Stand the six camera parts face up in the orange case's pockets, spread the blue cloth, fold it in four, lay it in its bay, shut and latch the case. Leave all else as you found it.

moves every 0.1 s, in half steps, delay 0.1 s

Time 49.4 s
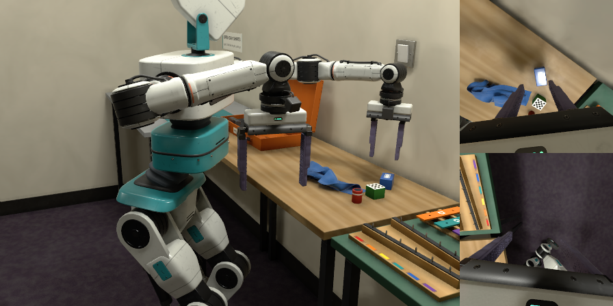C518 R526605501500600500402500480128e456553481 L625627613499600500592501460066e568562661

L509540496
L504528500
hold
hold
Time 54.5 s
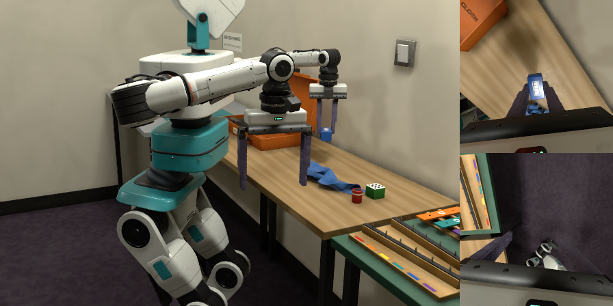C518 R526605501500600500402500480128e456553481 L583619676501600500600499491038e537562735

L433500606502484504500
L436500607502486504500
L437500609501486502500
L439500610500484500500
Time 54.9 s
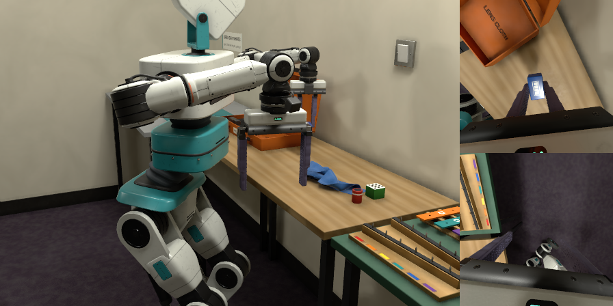C518 R526605501500600500402500480128e456553481 L569619699500600500600500503038e511563747

L444500610501484502500e386514517
L446500611501486502500e399514507
L452500613501486502500e405514500
L452500615501484502500e416498496
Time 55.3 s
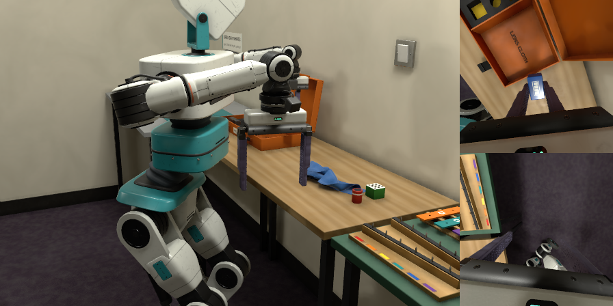C518 R526605501500600500402500480128e456552481 L557619724500600499599500514038e487566749

L457502615501484502500e428482493
L462500617503486501500e444488491
L467498618502486499500e460494493
L467500620502484499500e474500494
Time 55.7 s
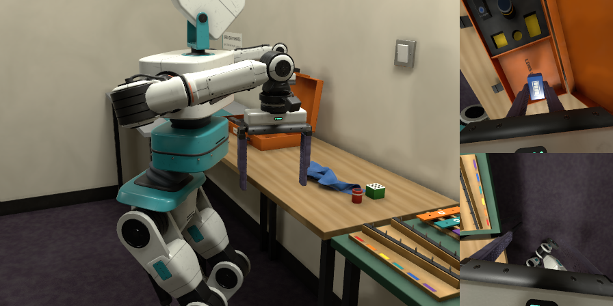C518 R526605501500600500402500480128e456552481 L548619750500600499597501525038e474564748

L470498621503484501500e488500496
L474498619503486501500
L478504609502486499500
L481508595502488499500
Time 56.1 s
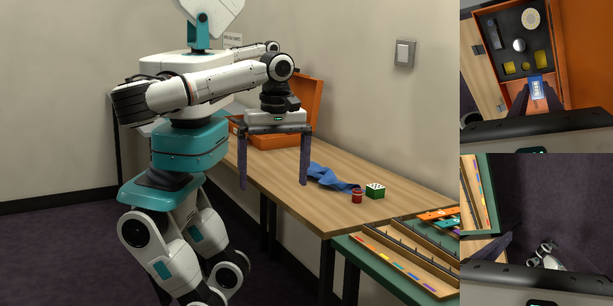C518 R526605501500600500402500480128e456552481 L541620776500600498593501537038e473563747

L488522566503492501500
L495538535
L502546514
L504546505502500499500
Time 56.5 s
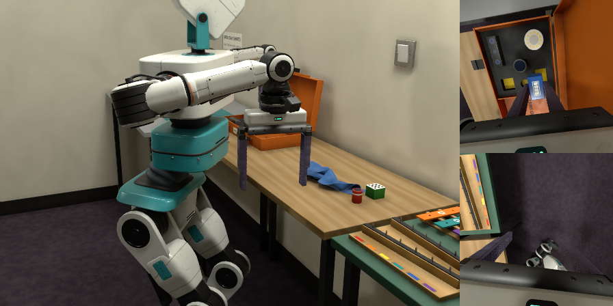C518 R526605501500600500402500480128e456552481 L539627786499600499592501540038e475564748

L512536504
L518522506
L515510505
hold
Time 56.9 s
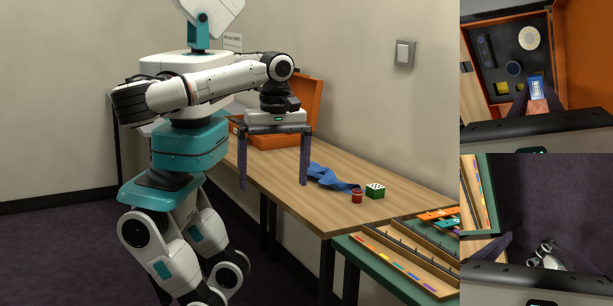C518 R526605501500600500402500480128e456552481 L542633787500600500592500540038e478565748

hold
hold
hold
L500500500
L503504501
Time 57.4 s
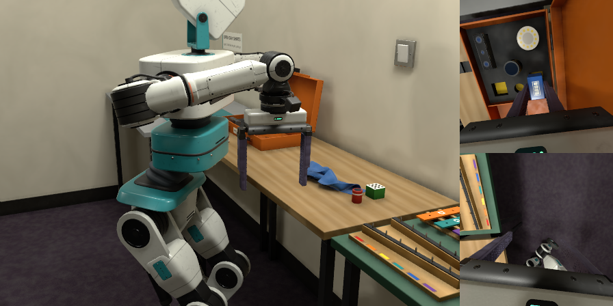C518 R526605501500600500402500480128e456552481 L542633787500600500592500540038e478565748

L505508502
L503510503
L501510502
L500510500
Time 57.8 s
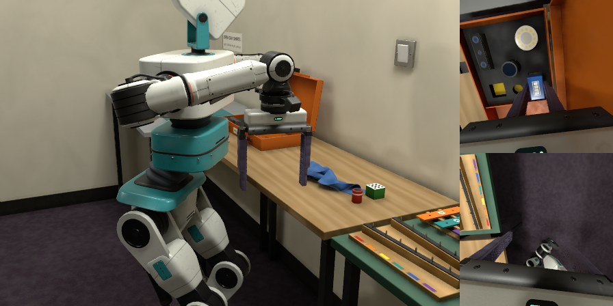C518 R526605501500600500402500480128e456552481 L543635787500600500592500540038e479565749

L500510500
L500510500e503510501
L500510500
L500510500
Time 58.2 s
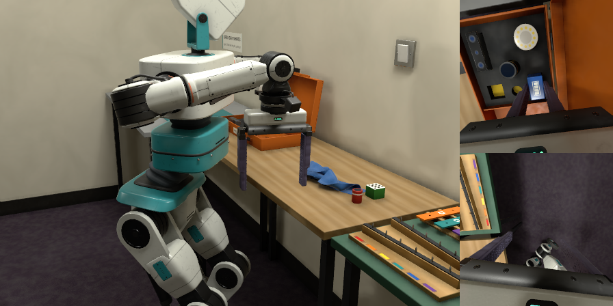C518 R526605501500600500402500480128e456553481 L543638787500600500592500540038e479567749

L500510500
L500510500
L500506500
hold
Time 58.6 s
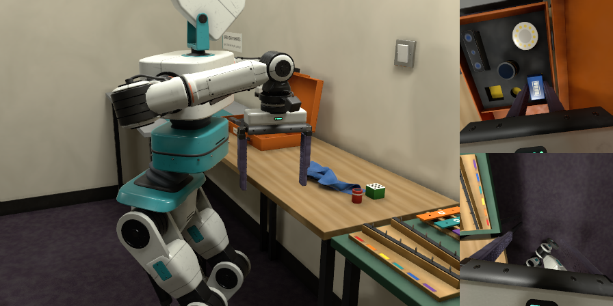C518 R526605501500600500402500480128e456553481 L543640788500600500592500540038e479567749

hold
L500500500500500500510
L500500500500500500507
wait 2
L500494500
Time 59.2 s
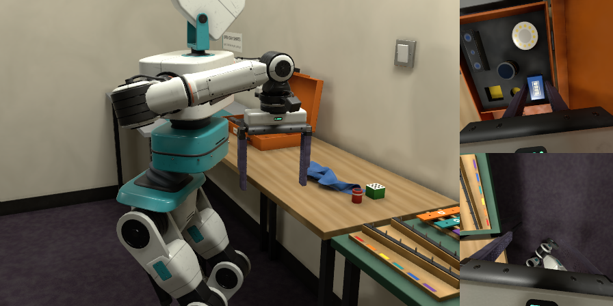C518 R526605501500600500402500480128e456553481 L543640788500600500592500540048e479567748

L500478500
L497462497
L487452495
L484446492500500500525
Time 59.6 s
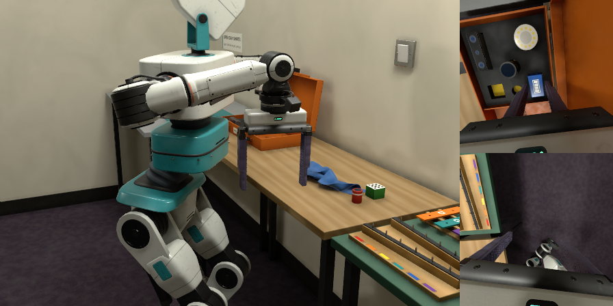C518 R526605501500600500402500480128e456553481 L542634787500600500592500540045e478565748

L491446484500502500500
L503456466500506500500
L514476434500514500500
L524494406500522500500e486506497
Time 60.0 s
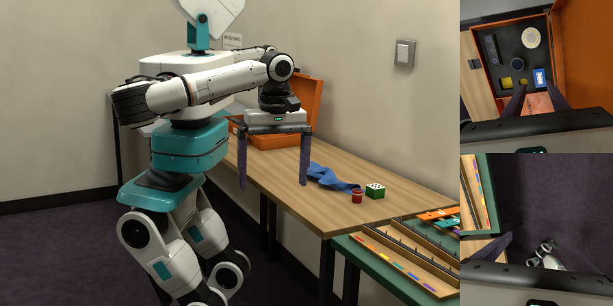C518 R526605501500600500402500480128e456553481 L541623781500600500593500537070e474563748

L529500388500526500500e494508500
L531500381498526501500e506506500
L532500379498526501500e517504504
L534502378498528501500e526500506
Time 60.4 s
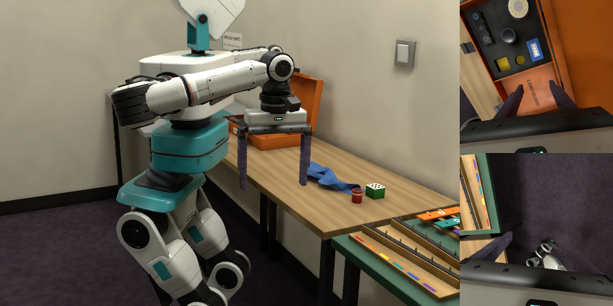C518 R526604501500600500402500480128e456552481 L548623756500600501598500518070e474565748

L534502378498528501500e540500507
L536500377497528499500e553500508
L538502378496528500500e566500507
L539502380496526502500e581496507
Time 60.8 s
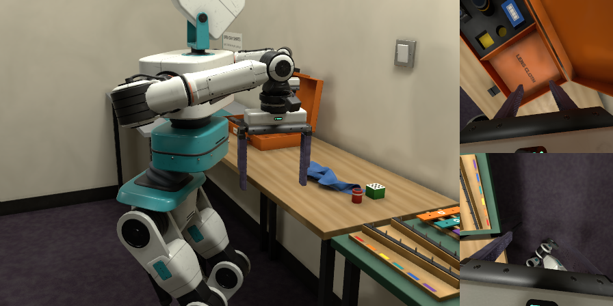C518 R526605501500600500402500480128e456553481 L555623729500600501600500497070e485564749

L541500379498526501500e593496500
L542500381500528500500e604498494
L542500383497528499500
L544500382497526499500
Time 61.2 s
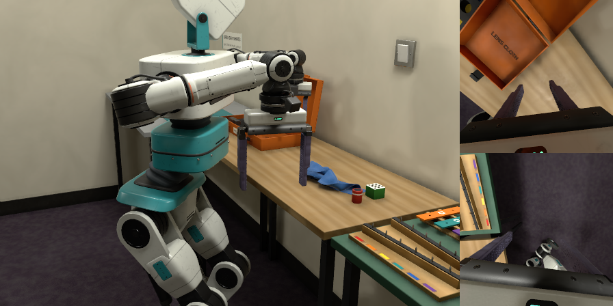C518 R526605501500600500402500480128e456553481 L564623703500600501597500476070e509563748

L544500382498526501500
L547500383498528501500
L548500385497528499500
Re500500500 L548500385499528498500e603494429
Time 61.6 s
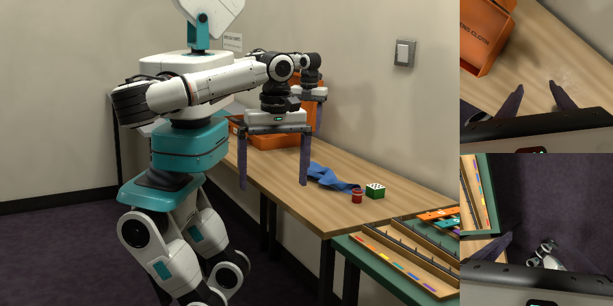C518 R526605501500600500402500480128e456553481 L574623677499600501590501456070e535563736

L548500385499526498500
L549498384499526498500
L550500386497528499500
L552500385497528499500
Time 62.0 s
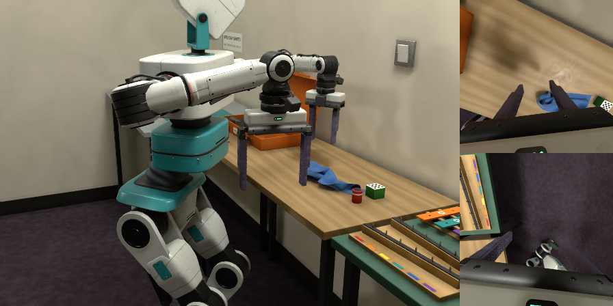C518 R526605501500600500402500480128e456553481 L584623651499600501579501439070e556562715

L552500385497526499500
L553500387499526498500e547490389
L553500387499528498500
L555498386497528497500
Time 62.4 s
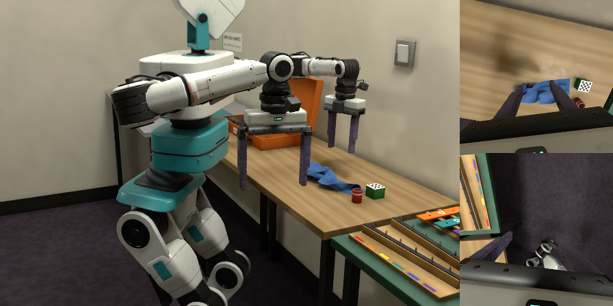C518 R526605501500600500402500480128e456553481 L596623625499600501564501424070e567561689

L555500386497528497500
L552502392499526498500
L548504402499524498500
L541512420498518496500
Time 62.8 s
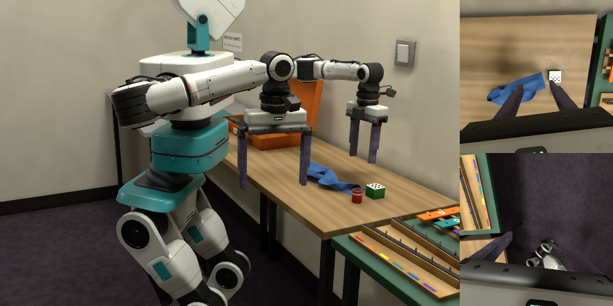C518 R526605501500600500402500480128e456553481 L607623600499600501547501412070e568561660

L528530452498512496500
L517542478
L510542494499502498500
L504532498
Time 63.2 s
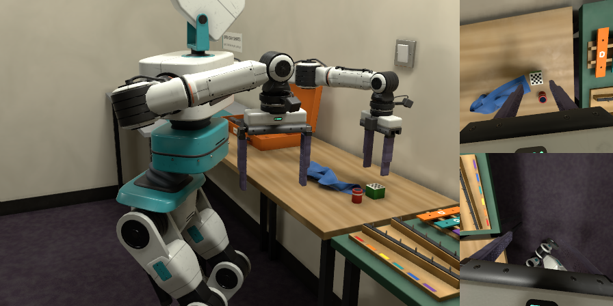C518 R526605501500600500402500480128e456553481 L612630591500600501540501409070e566565649

L503516501
L501504502
Le500494506
hold
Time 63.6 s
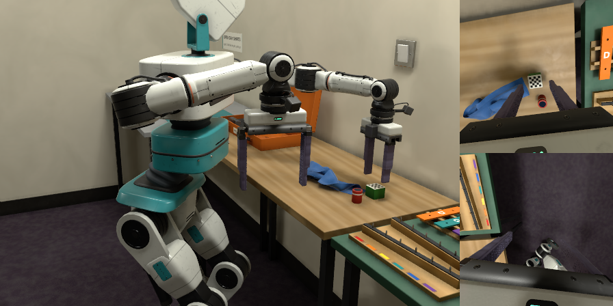C518 R526605501500600500402500480128e456553481 L612633591500600500540500408070e566566650

hold
L500502500
hold
hold
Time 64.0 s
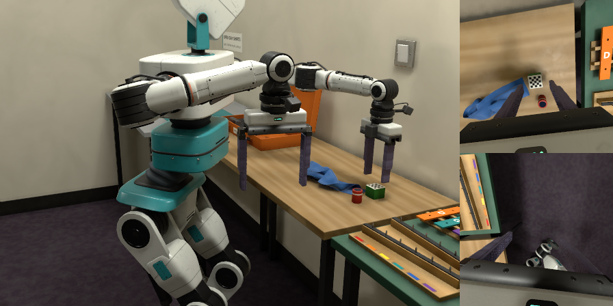C518 R526605501500600500402500480128e456553481 L612633591500600500540500408070e566565650

L501512502
L502524504498500501500
L502532504
L502534504
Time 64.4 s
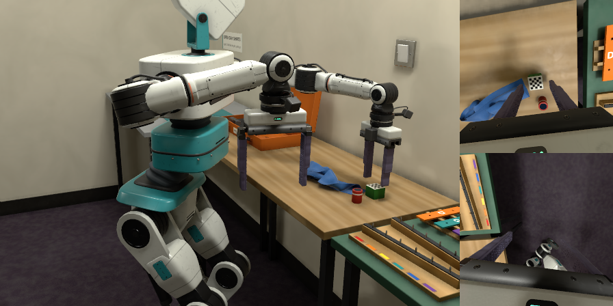C518 R526605501500600500402500480128e456553481 L612638591500600500540500408070e566568651

L501534502
L500528500
L498514501
L500504500
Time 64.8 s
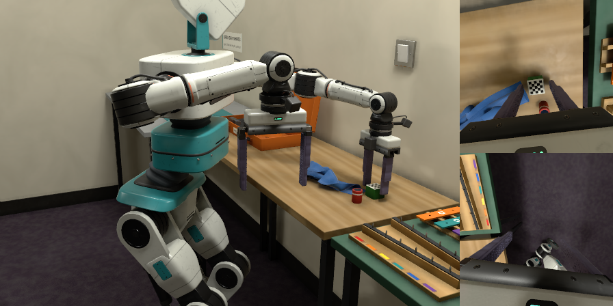C518 R526605501500600500402500480128e456553481 L612643592500600500540500408070e566571651

hold
L500500500499500498465
hold
L500500500500500500500
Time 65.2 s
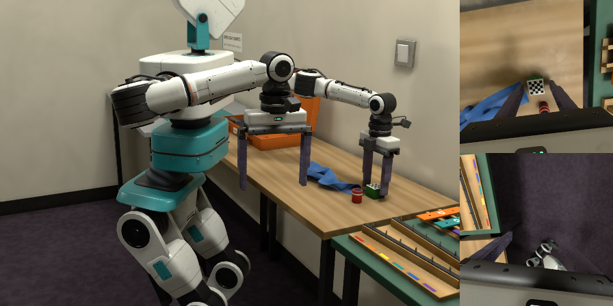C518 R526605501500600500402500480128e456553481 L612643592500600499540499408070e566571651

hold
hold
hold
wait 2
L501482502
